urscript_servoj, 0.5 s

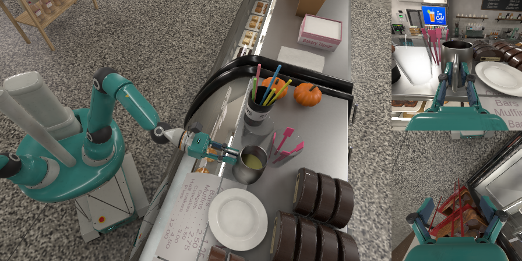R joints -13 28 69 -20 88 14, 524 -197 1069, 0 0 -100, 0 100 0, 96. L joints 21 -1 95 -130 29 -67, 521 587 1291, 71 71 0, 71 -71 0, 18. Torso joints 483. Camera 729 349 1912, -46 24 -85, 43 90 3
servoj([-0.2188, 0.4862, 1.1970, -0.3413, 1.5396, 0.2435]) # right
rq_move(0) # right
servoj([0.3627, -0.0158, 1.6608, -2.2604, 0.5043, -1.1662]) # left
rq_move(208) # left
set_torso([0.483])

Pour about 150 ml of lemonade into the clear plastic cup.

servoj([0.3641, -0.0147, 1.6602, -2.2598, 0.5053, -1.1666]) # left
rq_move(254) # left
